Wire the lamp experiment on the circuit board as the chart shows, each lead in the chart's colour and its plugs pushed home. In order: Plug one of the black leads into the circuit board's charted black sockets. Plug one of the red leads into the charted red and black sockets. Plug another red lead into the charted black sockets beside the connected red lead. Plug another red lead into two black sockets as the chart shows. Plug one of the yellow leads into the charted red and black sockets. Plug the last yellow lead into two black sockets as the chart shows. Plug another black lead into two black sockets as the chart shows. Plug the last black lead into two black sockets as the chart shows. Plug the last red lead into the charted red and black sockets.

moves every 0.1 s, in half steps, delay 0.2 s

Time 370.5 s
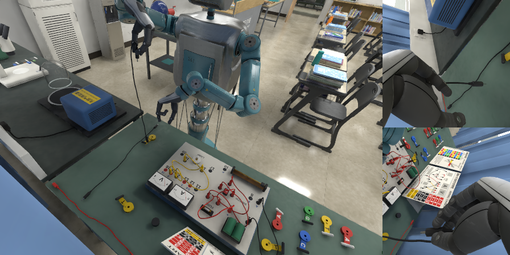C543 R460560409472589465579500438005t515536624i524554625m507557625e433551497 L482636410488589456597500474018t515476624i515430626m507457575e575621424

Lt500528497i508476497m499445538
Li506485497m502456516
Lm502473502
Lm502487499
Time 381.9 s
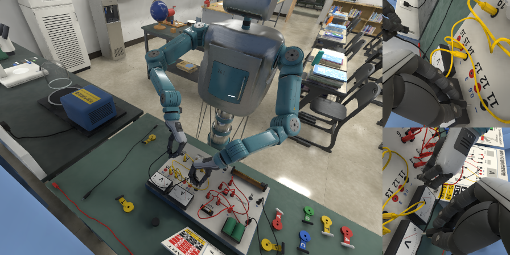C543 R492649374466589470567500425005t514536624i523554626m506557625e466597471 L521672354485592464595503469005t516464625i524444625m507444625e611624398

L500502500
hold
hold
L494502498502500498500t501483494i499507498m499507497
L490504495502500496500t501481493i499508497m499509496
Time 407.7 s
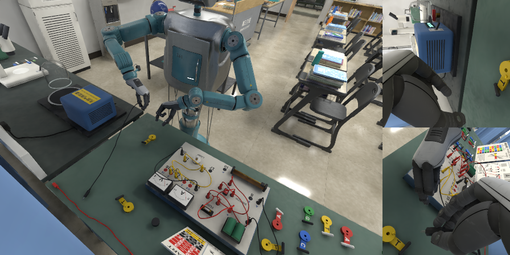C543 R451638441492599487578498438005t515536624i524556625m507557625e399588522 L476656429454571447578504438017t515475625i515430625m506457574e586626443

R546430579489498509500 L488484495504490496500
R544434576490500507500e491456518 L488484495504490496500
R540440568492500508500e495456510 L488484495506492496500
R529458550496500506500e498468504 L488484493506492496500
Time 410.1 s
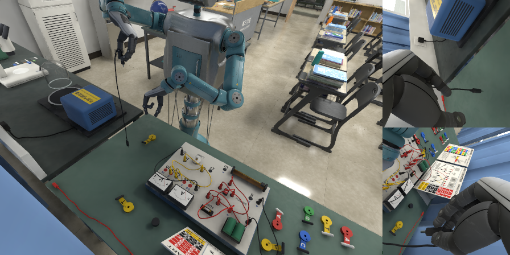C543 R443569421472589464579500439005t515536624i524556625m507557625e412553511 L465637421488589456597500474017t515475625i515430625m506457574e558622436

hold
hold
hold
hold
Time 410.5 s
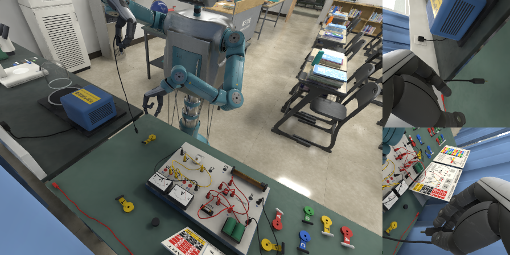C543 R444560421472589464579500439005t515536624i524556625m507557625e415548510 L465637421488589456597500475017t515475625i515430625m506457574e558622436

hold
Lt500505501i501494502m500500506
Lt499516502i502483502m499494525
Lt500527501i504474501m498470545
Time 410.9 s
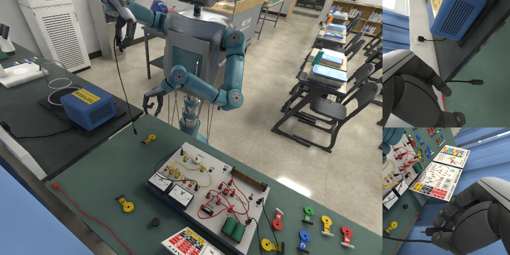C543 R444560421472589464579500439005t515536624i524556625m507557625e415548510 L465637421488589456597500475017t515475625i515430625m506457574e558622436

Lt500531498i506472498m497447544
Lt501523496i506482497m500448526
Li505489497m503463508
Lm503482500
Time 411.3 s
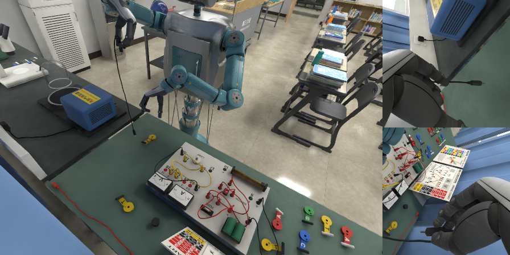C543 R444560421472589464579500439005t515536624i524556625m507557625e415548510 L465637421488589456597500475066t515500626i519405627m504433618e558622436

hold
hold
hold
Lm500499500
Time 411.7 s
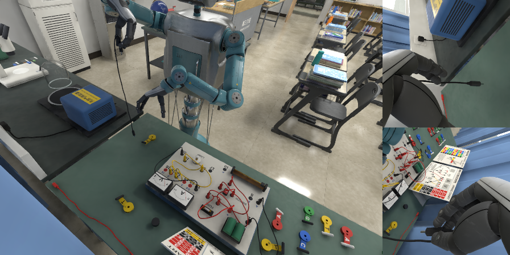C543 R444560421472589464579500439005t515536624i524556625m507557625e415548510 L465637421488589456597500475096t516512623i523394624m506395625e558622436

hold
hold
hold
hold
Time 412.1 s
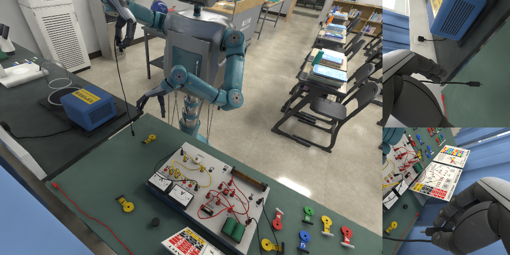C543 R444560421472589464579500439005t515536624i524556625m507557625e415548510 L465637421488589456597500475096t516512623i523394624m506394625e558622436

hold
hold
hold
hold
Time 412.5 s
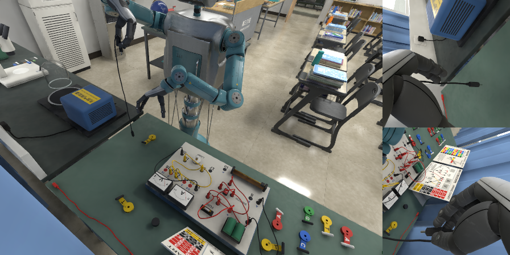C543 R444560421472589464579500439005t515536624i524556625m507557625e415548510 L465637421488589456597500475096t516512623i523394624m506394625e558622436

hold
hold
hold
hold
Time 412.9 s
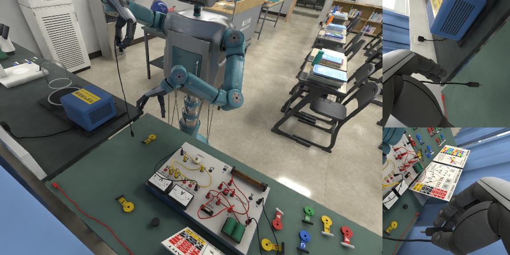C543 R444560421472589464579500439005t515536624i524556625m507557625e415548510 L465637421488589456597500475096t516512623i523394624m506394625e558622436

hold
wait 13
L490508501500502500500t500492502i500506501m500502500
L478520503500504500500t500486502i500512501m500508500
L460536508500508500500t500483501i500515501m500512500
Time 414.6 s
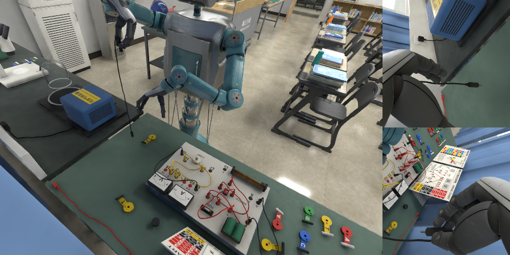C543 R444560421472589464579500439005t515536624i524556625m507557625e415548510 L465637421488589456597500475096t516512623i523394624m506394625e558622436

L443554511500512500500t499487500i500513500m500512500
L433564510500512500500t499489500i500512500m500512500
L429568508500512500500t499488500i500512500m500512500
L438564499500512502500t500486500i500512500m500512500
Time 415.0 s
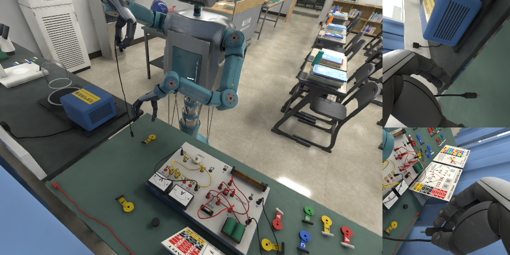C543 R444560421472589464579500439005t515536624i524556625m507557625e415548510 L455646423486589457595500468071t515495624i523411625m506406625e553624438

L451554487500508502500t500488500i500512500m500512500
L465542476t500490500i500511500m500512500
L478530469t500493500i500505500m500512500
L487520475t500498500i500504500m500505500
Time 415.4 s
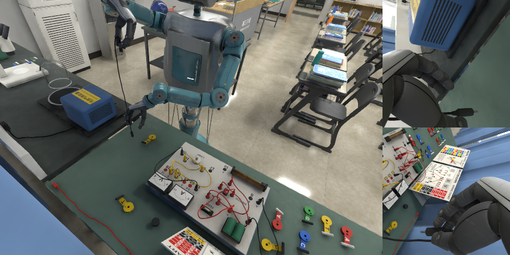C543 R443560421472589464579500439005t515536624i524556625m507557625e415548510 L443659422483589458592500462042t515480624i523426625m506421625e542625442

L495510484t500498500m500505500
L498504492t501498500i500503500m500501500
L500502498500502500500t500499500i500501500m500502500
Lt500497500i500502500m500501500
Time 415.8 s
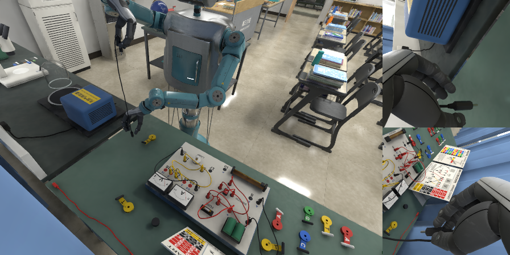C543 R444560421472589464579500439005t515536624i524556625m507557625e415548510 L440663417483589458592500462031t515476625i523431625m506430625e539624443

Lt500499500i501500500
Lt500497500i500502500m500503500
L500506498t500495500i500505500m500505500
L500512498t500495500m500505500
L502512500t500495500i500505500m500505500
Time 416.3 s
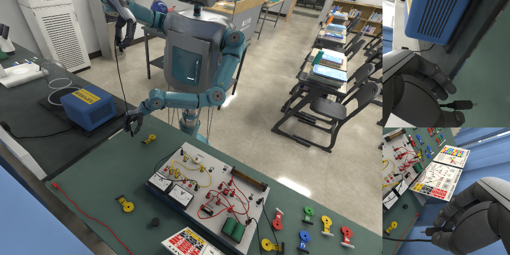C543 R444560421472589464579500439005t515536624i524556625m507557625e415548510 L440663417482589458592500461027t515474625i524433625m506431625e539624443

L502508500t500495500i500505500m500505500
R500498500 Lt500495500i500505500m500505500
Lt500495500i500505500m500505500
Lt500495500i500505500m500505500
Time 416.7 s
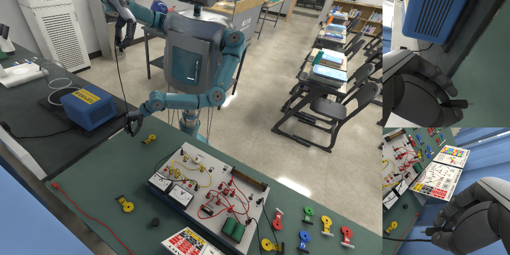C543 R443560421472589464579500439005t515536624i524556625m507557625e415548510 L440665417482589458592500461014t515468625i524439625m506438625e539624443

L500500500t500499500i500506500m500505500
Lt500498499i500501499m500501499
Lt500493497i499502498m500502498
Lt501488496i499502498m500503497
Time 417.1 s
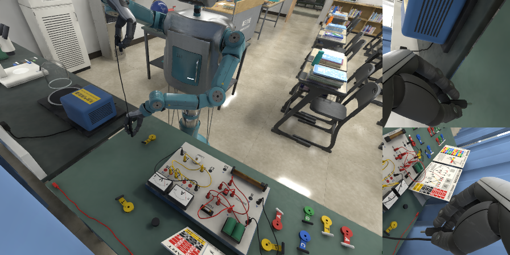C543 R443560421472589464579500439005t515536624i524556625m507557625e415548510 L440665417482589458592500461007t515465625i524444626m506442626e539624443

Lt501487496i499504499m500505498
Lt501489497i499505499
hold
Lm499506497
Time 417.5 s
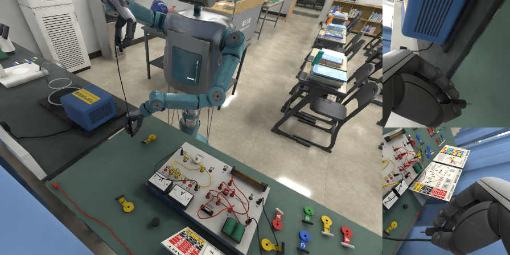C543 R443560421472589464579500439005t515536624i524556625m507557625e415548510 L440665417482589458592500461005t515463624i524443625m507442625e539624443

R500502500 L502498500
R498514504500502500500 L510490503500498500500
R495528510 L522478505
R495554518500504500500 L542456510500496500500
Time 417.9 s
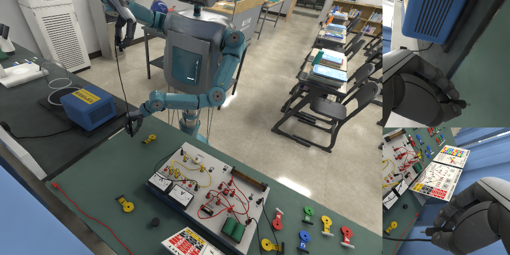C543 R444560421472589464579500439005t515536624i524556625m507557625e415548510 L440665417482589458592500461005t515463624i524444625m506442625e539624443

R491578526500506500500 L561436515500494500500
R488598533500506500500e450546535 L573422518500494500500
R488606537500506500500e452546541 L579416520500494500500
R488612537500508500500e458550540 L577418520500494498500e553490483
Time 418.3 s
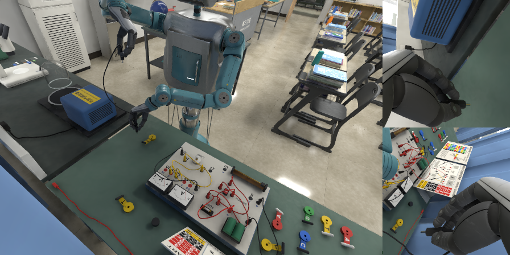C543 R442571425471589465577500436005t515536624i524556625m507557625e408554514 L449656419483589457593500464005t515463624i524444625m506442625e548625440

R490612538502508500500e464550538 L569426518502494498500
R488612537502506498500 L549448513
R488610535500506498500 L530468506500496500500
R488612537500508500500 L514484503
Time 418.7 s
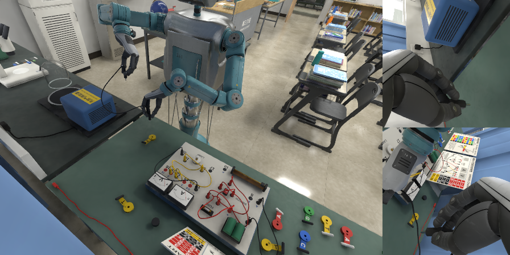C543 R440595433469589467574500432005t515536624i524556625m507557625e399565523 L465639423485589457595500468005t515463624i524444625m506442625e560623437

R488608537502508500500
R490600534502506500500
R492590530500506500500e491540528
R493564522
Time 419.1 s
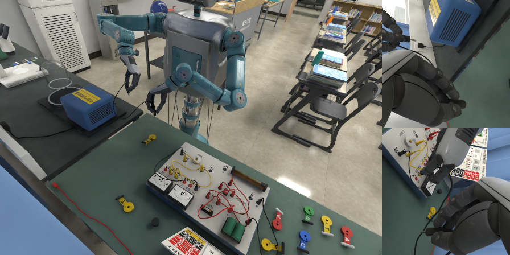C543 R437619441467589469570500428005t515536624i524556625m507557625e394577531 L469634424486589456595500470005t515463624i524444625m506442625e562622435

R495538514500502500500
R498520506
hold
hold
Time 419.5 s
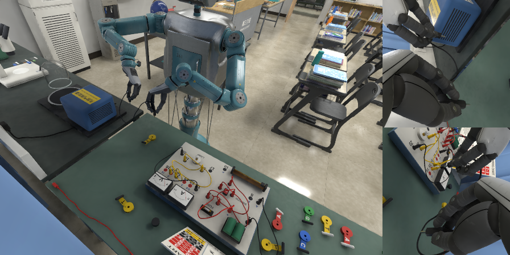C543 R435634446467589469567500426005t515536624i524556625m507557625e392584535 L469634424486589456595500470005t515463624i524444625m506442625e562622436

hold
hold
B500501500
B500506500
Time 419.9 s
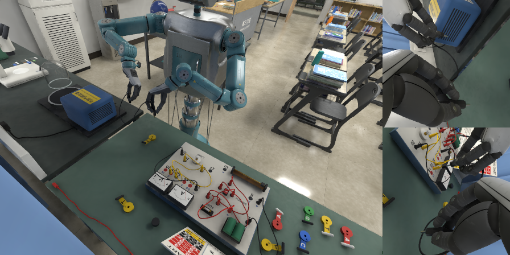C543 R435634446467589470567500426005t515536624i524556625m507557625e392585536 L469634424486589456595500470005t515463624i524444625m506442625e562622436

L502500500 B500513500
Rt501510497i499496499 B499521500
B499529500
B499537500
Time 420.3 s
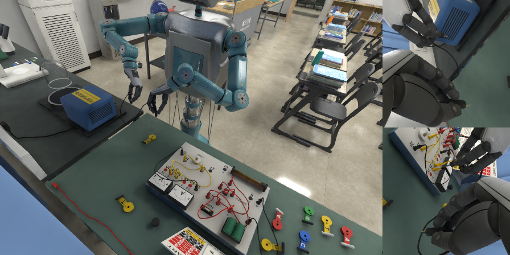C543 R438634444467589470567500426005t515536624i524556625m507557625e394585534 L472634422486589456595500470005t515463624i524444625m506442625e565622434

B499543500
B498549500
B498554501
B498558501
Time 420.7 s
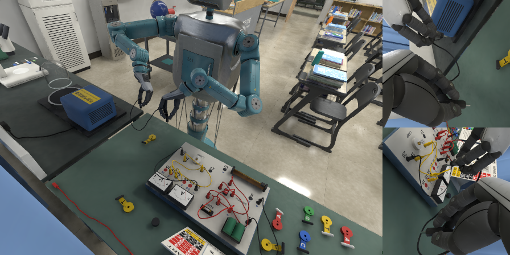C543 R453634435467589470567500426005t515536624i523556625m507557625e408585526 L488634413486589456595500470005t515463624i524444625m506442625e578622426

Lt500490497i499505498m500505499 B499562500
B499565500
B498567500
B497568500
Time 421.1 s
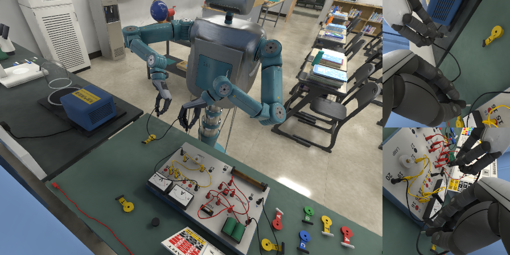C543 R476634421467589470567500426005t515536624i523556625m507557625e430585512 L511634399486589456595500470005t515463624i524444625m506442626e601622412

B498568501
B498567501
B498565500
B498563500
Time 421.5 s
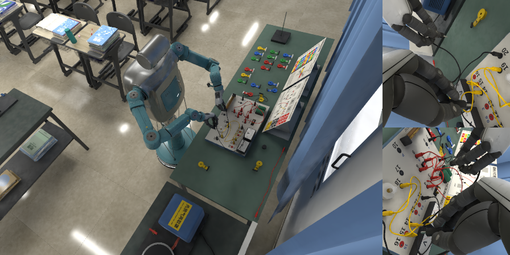C557 R501839471532589468570500571005t515536624i523556625m507557625e412789420 L521839506544589488525500597005t515463624i524445625m506442626e503826595

B498559500
B499554500
B499549500
B499543501
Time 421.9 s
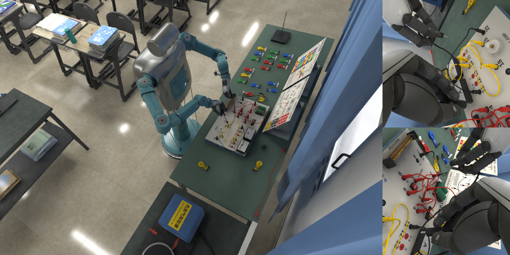C557 R514839496532589468570500571005t515536624i523556625m507557625e425789445 L534839531544589488525500597005t515463624i524445625m506442626e516826620

B499536501
B499529500
R498500498 B499522500
B499514500
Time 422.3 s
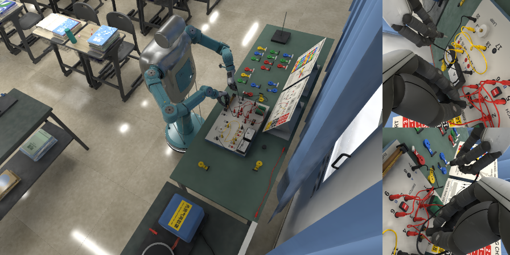C557 R523839512532589468570500571005t515536624i523556625m507557625e435789462 L543839547544589488525501597005t515463624i524445625m506442626e526826638

B500506500
Li499504499m500506497
hold
hold
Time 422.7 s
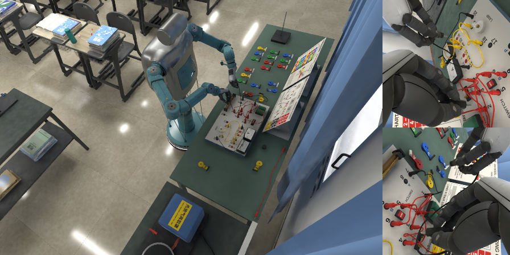C557 R525839517532589468570500571005t515536624i523556625m507557625e438789468 L545839552544589488525500597005t515463624i524445625m506442626e529826644

hold
hold
hold
hold
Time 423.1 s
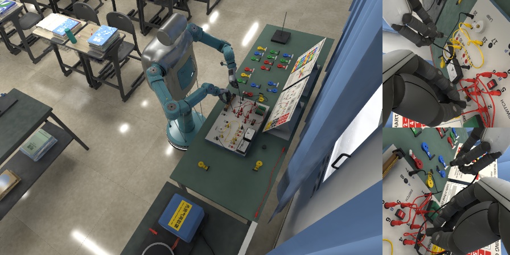C557 R525839516532589468570500571005t515536624i523556625m507557625e438789468 L545839552544589488525500597005t515463624i524445625m506442626e529826644

hold
R502502502 L500502500
R512512505 L506514501500500502500
R523528510 L512530501499500506500
R542548518 L524556504497500510500
R556562524 L532580503495500512500
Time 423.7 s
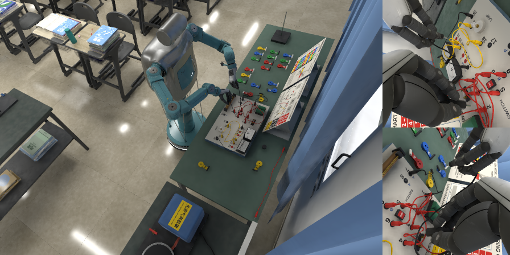C557 R527840517532589468570500571005t515536624i523556625m507557625e439790469 L546841552543589488525501597005t515463624i524445625m506442626e529826644

R546556521500502500500 L536596506495500514500
R531538515 L534600505497502514500
R515518508 L524590502497500510500
L512576501497500506500
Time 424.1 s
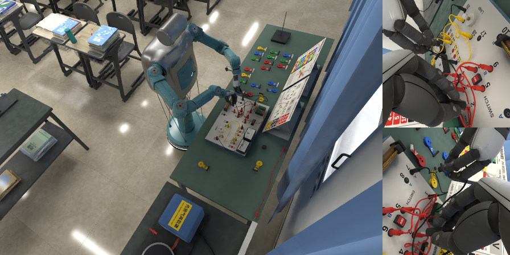C557 R537852521531589468571500571005t515536624i523556625m507557625e448796475 L553859553534593485525506597005t515463624i524445625m506442626e525831648

R500500500500500498500 L504562500
L502552500
L500536500
L498522500
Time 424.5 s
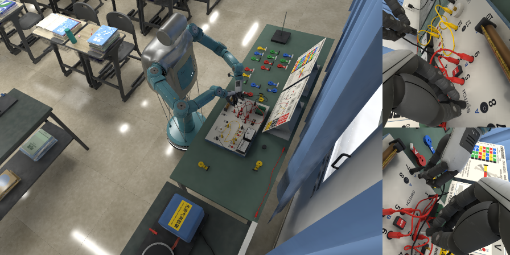C557 R538853522532589468571500571005t515536624i523556625m507557625e450798477 L555875553531594484525508596005t515463624i524445625m506442626e521834648

hold
L500502500
hold
hold
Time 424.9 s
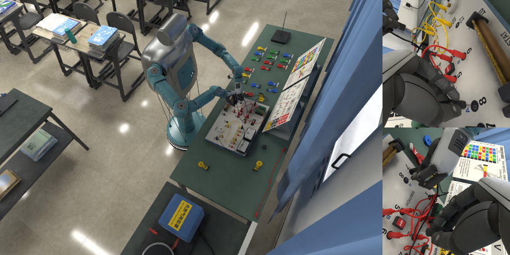C557 R538853522532589468571500571005t515536624i523556625m507557625e450798477 L555879553531594484525508596005t515463624i524445625m506442626e520836648

L500504500504500496500
L500508498509500495500
L500510498
L500510500
L500508500
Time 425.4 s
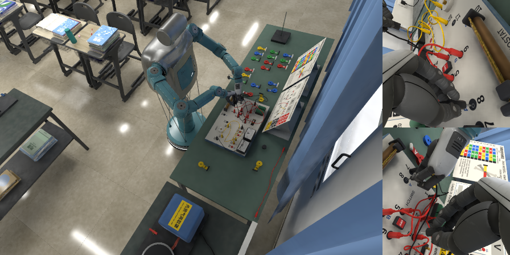C557 R538853522532589468571500571005t515536624i523556625m507557625e450798477 L555880552533594487525504597005t515463624i524445625m506442626e520836647

L500506500
L500506500
Ri499495498m500496499 L500506500
hold
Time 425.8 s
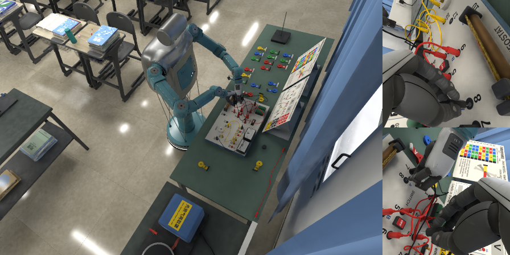C557 R538853522532589468571500571005t515536624i523556625m507557625e450798477 L555882553533594487525504597005t515463624i524445625m506442626e520836646

hold
L500508502t501488496i499505498m499507497
L500514502t502481493i498508497m499510495
L500514502t503479491i498509496m499511494
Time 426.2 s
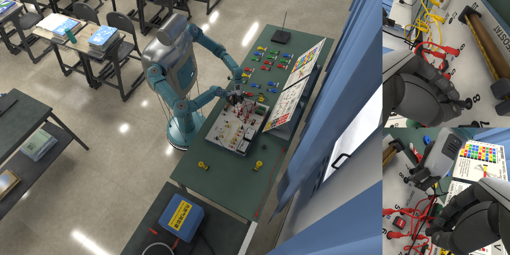C557 R538853522532589468571500571005t515536624i524556625m507558626e450798477 L555882552533594487525504597005t515463624i524445625m506442626e519836646

L500514502t503478491i498509496m500512494
L502512502
L500514502t502479492
L500516504
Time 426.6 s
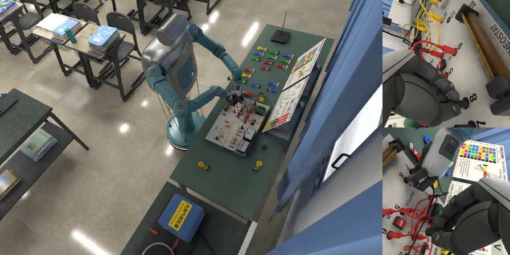C557 R538853522532589468571500571005t515536624i524556625m507558626e450798477 L555884553533593487525504597003t515462624i523446625m506443625e519837647

L502520504
L501522506
L501526506
L501528506
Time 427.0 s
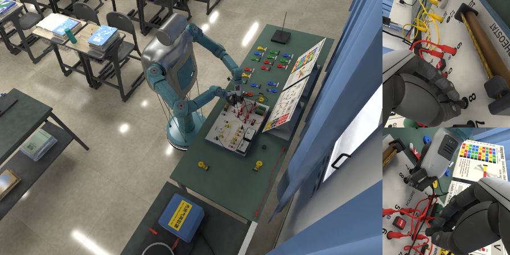C557 R538853522532589468571500571005t515536624i524556625m507558626e450798477 L555884553534593486525505597003t515463624i523446625m507443625e519837647

Rt502510497m499495497 L501528506t503478491m499511496
L501528506
hold
hold
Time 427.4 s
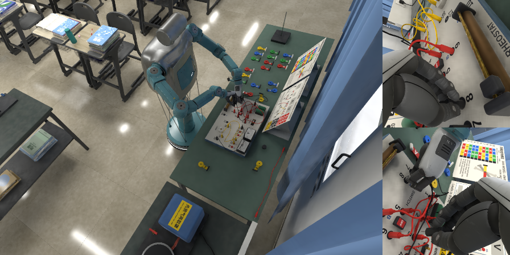C557 R538853522532589468571500571005t515536624i524556625m507557625e450798477 L555885553533593486525505597003t514462624i523446624m506442625e518837647

hold
L502512504502500500500t502489496i499505498m500506497
L500504502t500501500i500501500m500501500
L500502500500500500500i500499500m500499500
R500500498 L500500500t500501500i500498500m500499500
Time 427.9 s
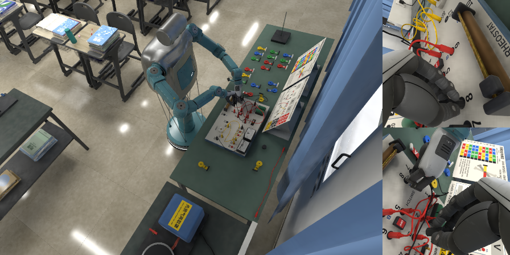C557 R538853522532589468571500571005t515536624i524556625m506557625e450798477 L555885553534593486525505597003t514462624i523446625m506442626e518837647

R493504493 L502498500t500501500i500498500m500498500
R484514484502500502500 L502496500t500502500i500497500m500498500
R467528468505500507500 L498492500t500506500i500494500m500496499
R453540453507500507500 L496484502t501505500i500493500m500496499
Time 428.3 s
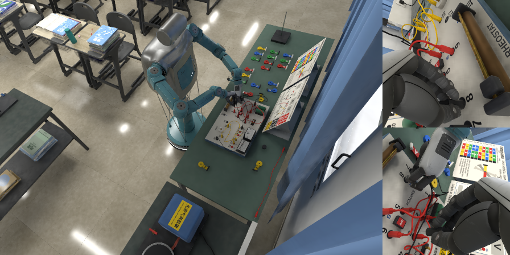C557 R537854521532589468571500571005t515536624i524556625m506557625e449798476 L555885553534593486525505597007t514464624i524444625m506439626e518837647

R449550450507500507500 L490470503m500498499
R454554455507500507500e458506482 L485454507i500498500
R469558471e475510491 L477436508m500501500
R484556484502500502500e488518501 L470422503
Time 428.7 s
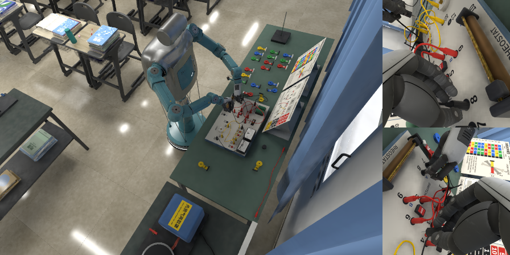C557 R528862513528592472571500571005t515536624i524556625m506557625e440800471 L554881553534593486525505597018t515469624i524437625m506436625e519837648

R493552493t500510497m500496499 L465420484502500496500
R498544498 L466424462503500492500
R500532500 L466438442503500488500
R500518500 L471452433503500488500
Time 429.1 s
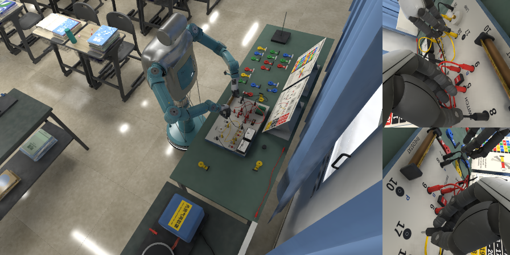C557 R524874508526593474571500571005t515536624i524556625m506557625e436804471 L548865553535593486525504597018t515469624i524437625m506436625e521834649

R500510502 L480468444501500490500
L490480465501500494500
L495492485
L498498496
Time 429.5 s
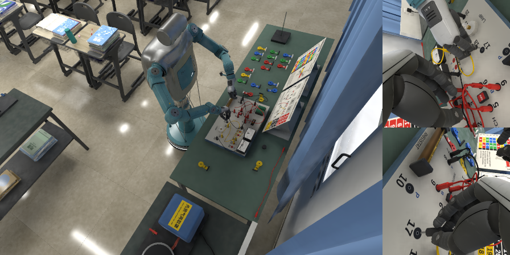C557 R524879508526593474571500571005t515536624i524556625m506558626e437806472 L542854540543590488525500597018t515469624i524437625m506437625e523833636

hold
hold
R500504498498500496500
R500510498497500492500
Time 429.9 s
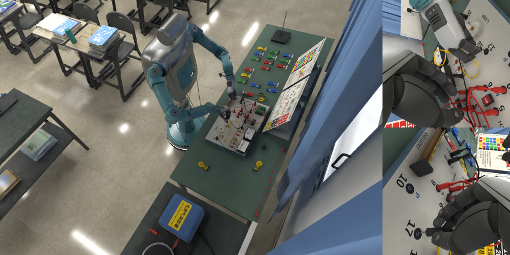C557 R524879509526593474571500571005t515536624i524556625m506558626e437806472 L541853538544589489525500597018t515469624i524437625m506437625e523832634

R498512498499500494500
R498508500
R500508500
R500508500
